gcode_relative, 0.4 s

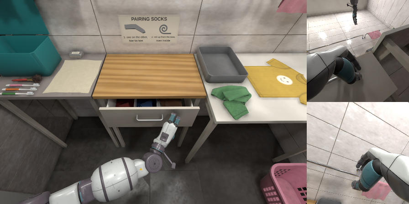R 837 -451 1426, 52 10 -85, 85 -16 50, 52, tips 22 22 153, 30 94 155, 6 94 154. L 591 -123 743, 82 -41 -41, -36 19 -91, 10, tips 21 -43 153, 30 -73 155, 5 -73 154. Base. Head 0 52. Camera 204 0 1404, 62 0 -79, 0 -100 0

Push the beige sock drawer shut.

T1 G91 G1 X0.0 Y0.0 Z0.0 A0.0 B0.0 C0.0 S52.6
T2 G91 G1 X18.6 Y0.3 Z-1.5 A-1.0 B-1.5 C0.6 S10.9
T2 M100 (middle) -0.5 -1.3 0.0
